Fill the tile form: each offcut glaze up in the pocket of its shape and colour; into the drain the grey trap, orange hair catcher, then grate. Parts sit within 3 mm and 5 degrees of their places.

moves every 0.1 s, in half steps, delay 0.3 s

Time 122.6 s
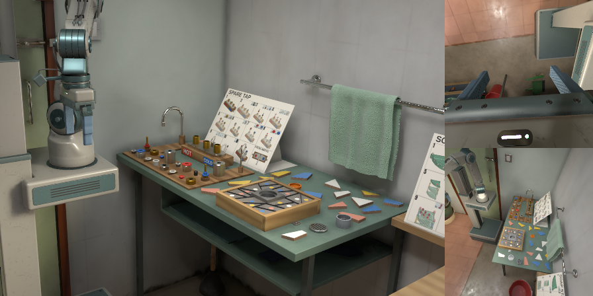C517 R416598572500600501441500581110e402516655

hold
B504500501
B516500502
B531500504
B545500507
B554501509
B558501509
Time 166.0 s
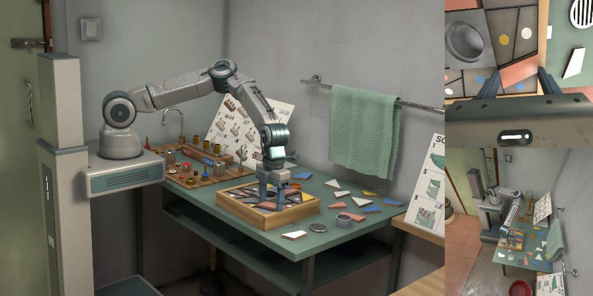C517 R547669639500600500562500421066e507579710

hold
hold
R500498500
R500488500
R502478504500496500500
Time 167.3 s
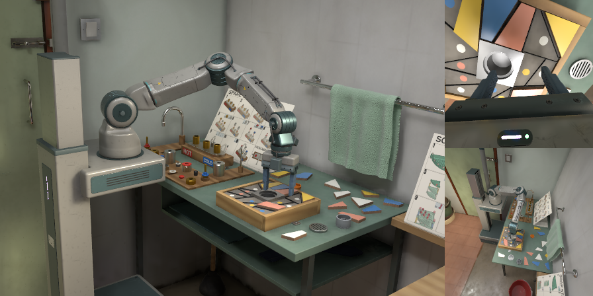C517 R555663660500600499590500457079e503574721

R551498617500426500500
R551500617500426500500
R549508615500426500500e496520529
R549514615500426500500
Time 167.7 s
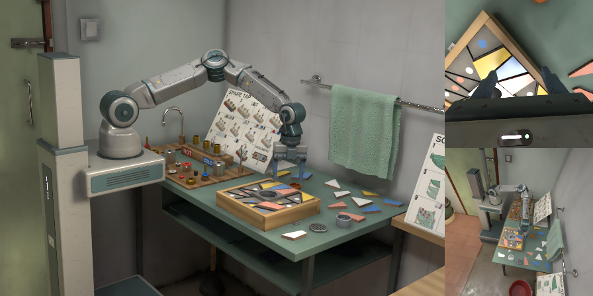C517 R567662688500600500598500518079e498573733

R549522615501426501500
R551526614501428501500
R549532612501428499500
R546532612501430499500
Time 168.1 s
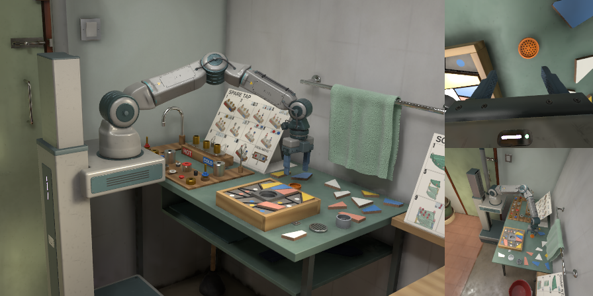C517 R576664710500600499579501562079e498576737

R541528597501438499500
R533526576500450500500
R522524547500468500500
R511524526501484499500
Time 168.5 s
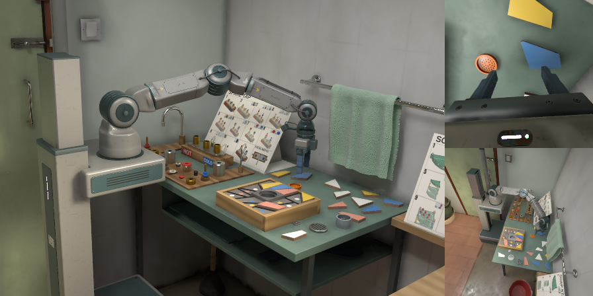C517 R585670734500600500537500593079e501587738

R505514510
hold
R500500500500500500500
hold
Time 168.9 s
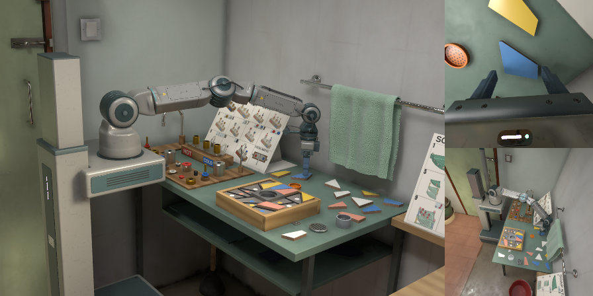C517 R589675743500600500517500599079e504597736

hold
R500510500
R500520503
R500522503
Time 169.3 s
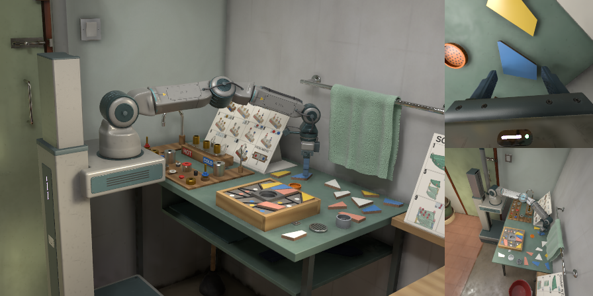C517 R589675743500600500517500599079e504598735

R500514500
R500508500
R500504500500500500497
hold
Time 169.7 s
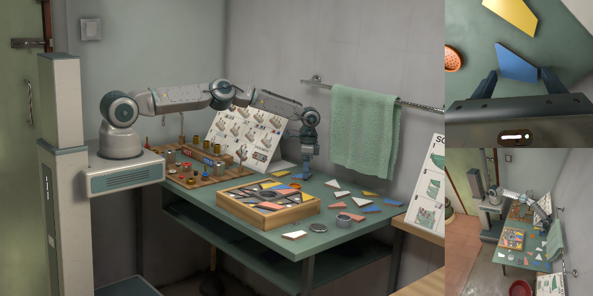C517 R589679744500600500517500599079e504600735

hold
hold
hold
hold
R500500500500500500497
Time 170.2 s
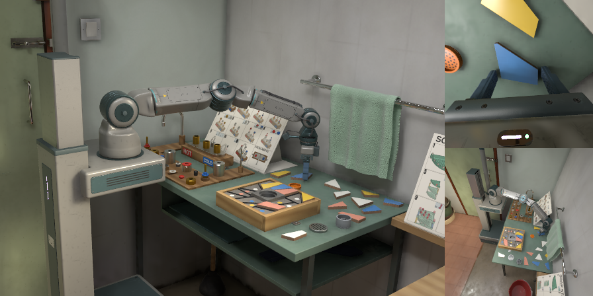C517 R589680744500600500517500599079e504601735

hold
R500500500500500500497
hold
R500500500500500500497
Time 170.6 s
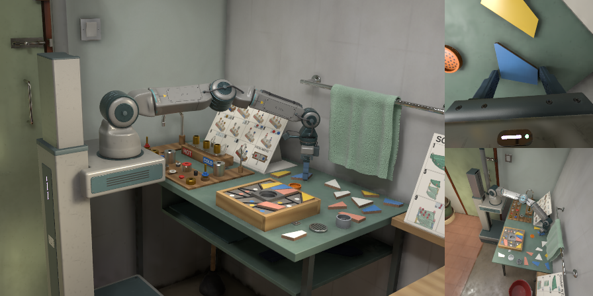C517 R589680744500600500517500599073e504601735

hold
R500500500500500500497
hold
R500498500500500500497
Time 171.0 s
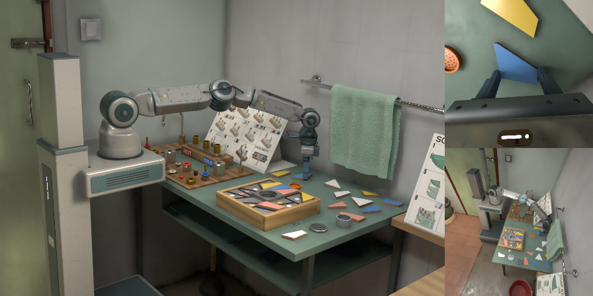C517 R589680744500600500517500599066e504601735

R500486500
R497472494500498500500
R483466477500482500500e487454520
R465466452500462500500e476428529
R450460427500444500500e470406521
R436452412499432501500
